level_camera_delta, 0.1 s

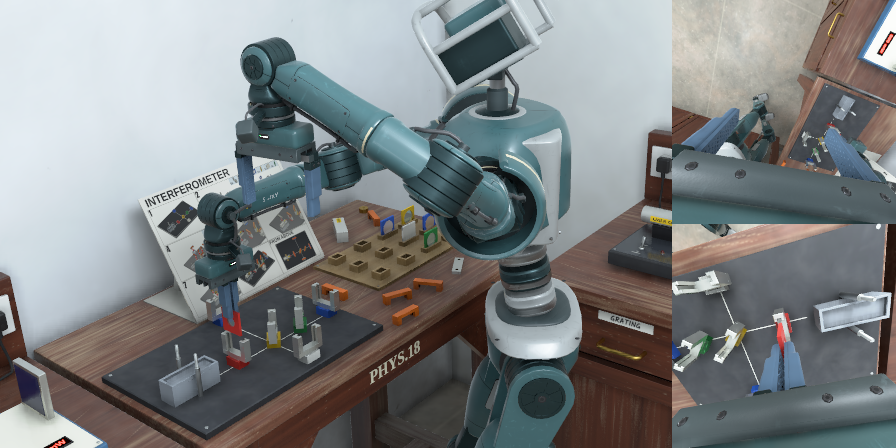R -261 839 1620, 0 100 0, -68 0 -73, 4. L -115 495 1298, 0 100 -1, -82 0 57, 110. Base. Camera 1824, -2 38 92, 100 7 0

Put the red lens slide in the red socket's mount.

R503503498501499501496 L500500500 B500500500
